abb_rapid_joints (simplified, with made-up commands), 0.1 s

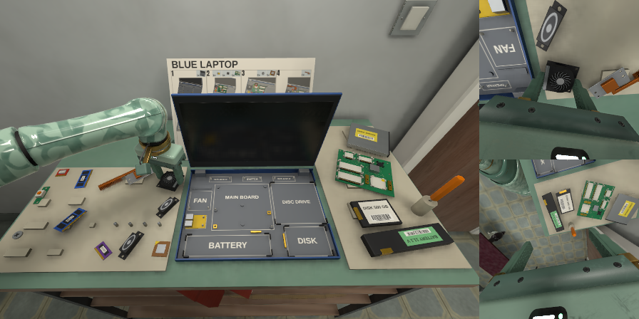R joints 165 72 -133 111 164 -132 -7, 372 -392 332, 0 2 -100, 100 1 0, 110. L joints 82 36 -87 88 108 -100 -115, 525 193 31, 0 0 -100, 31 95 0, 55. Torso joints 322. Base. Head -1 47. Camera 152 -1 507, 68 -1 -74, -1 -100 0
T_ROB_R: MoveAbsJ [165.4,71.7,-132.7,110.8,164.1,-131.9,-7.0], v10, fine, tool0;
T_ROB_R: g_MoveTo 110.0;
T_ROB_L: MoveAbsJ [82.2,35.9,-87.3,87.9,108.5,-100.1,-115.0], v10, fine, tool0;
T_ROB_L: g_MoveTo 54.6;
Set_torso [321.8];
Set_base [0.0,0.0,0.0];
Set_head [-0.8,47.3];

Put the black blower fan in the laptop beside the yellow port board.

T_ROB_L: MoveAbsJ [85.0,36.4,-87.5,89.7,111.8,-102.6,-110.9], v150, fine, tool0;
T_ROB_L: g_MoveTo 44.6;
Set_base [-0.1,0.0,0.0];
Set_head [-0.9,47.3];
